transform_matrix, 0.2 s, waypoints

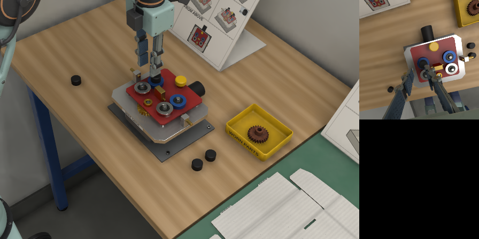R 519 150 144, 1 1 -100, 12 -99 -1, 34. Base. Camera 56 -583 939, 40 52 -75, 83 -56 6
matrix: 0.993 0.118 0.011 0.519 0.117 -0.993 0.012 0.150 0.012 -0.011 -1.000 0.144; gripper: 0.034
base: 0.000 0.000 0.000

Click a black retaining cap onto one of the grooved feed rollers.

matrix: 0.993 0.119 0.011 0.488 0.118 -0.993 0.011 0.192 0.012 -0.009 -1.000 0.153
